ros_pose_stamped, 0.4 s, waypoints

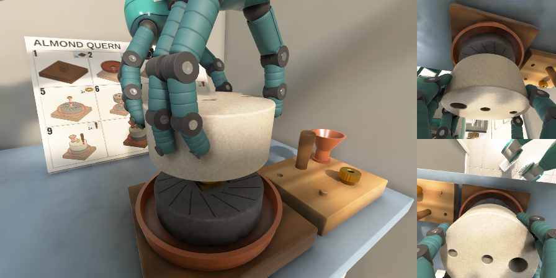R 360 10 962, 2 -10 -100, -72 69 -8, 104, tips 0 -62 147, 12 51 148, -12 67 147. L 414 67 960, -33 -35 -87, 72 -69 0, 110, tips 0 65 146, 12 -57 147, -12 -68 147. Base. Head 8 22. Camera 196 13 1004, 92 13 -37, 14 -99 0
right_pose: {position: {x: 0.3599, y: 0.0101, z: 0.9615}, orientation: {x: 0.393, y: -0.918, z: 0.049, w: 0.009}}
right_gripper: {position: 0.1044}
right_thumb: {thumb_x: 0.0000, thumb_y: -0.0622, thumb_z: 0.1473}
right_index: {index_x: 0.0115, index_y: 0.0512, index_z: 0.1476}
right_middle: {middle_x: -0.0115, middle_y: 0.0675, middle_z: 0.1473}
left_pose: {position: {x: 0.4139, y: 0.0671, z: 0.9604}, orientation: {x: 0.890, y: 0.382, z: -0.230, w: 0.098}}
left_gripper: {position: 0.1097}
left_thumb: {thumb_x: 0.0000, thumb_y: 0.0646, thumb_z: 0.1460}
left_index: {index_x: 0.0115, index_y: -0.0567, index_z: 0.1469}
left_middle: {middle_x: -0.0115, middle_y: -0.0676, middle_z: 0.1469}
base: {forward: 0.0000, left: 0.0000, turn_left: 0.000}
head: {pan: 0.138, tilt: 0.383}

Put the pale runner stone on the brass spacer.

right_pose: {position: {x: 0.3654, y: 0.0169, z: 0.9395}, orientation: {x: 0.393, y: -0.918, z: 0.050, w: -0.001}}
right_gripper: {position: 0.0892}
right_thumb: {thumb_x: 0.0000, thumb_y: -0.0329, thumb_z: 0.1492}
right_index: {index_x: 0.0115, index_y: 0.0298, index_z: 0.1465}
right_middle: {middle_x: -0.0115, middle_y: 0.0423, middle_z: 0.1514}
left_pose: {position: {x: 0.4071, y: 0.0585, z: 0.9398}, orientation: {x: 0.888, y: 0.378, z: -0.240, w: 0.102}}
left_gripper: {position: 0.0947}
left_thumb: {thumb_x: 0.0000, thumb_y: 0.0305, thumb_z: 0.1468}
left_index: {index_x: 0.0115, index_y: -0.0295, index_z: 0.1467}
left_middle: {middle_x: -0.0115, middle_y: -0.0398, middle_z: 0.1504}
base: {forward: -0.0001, left: 0.0000, turn_left: 0.000}
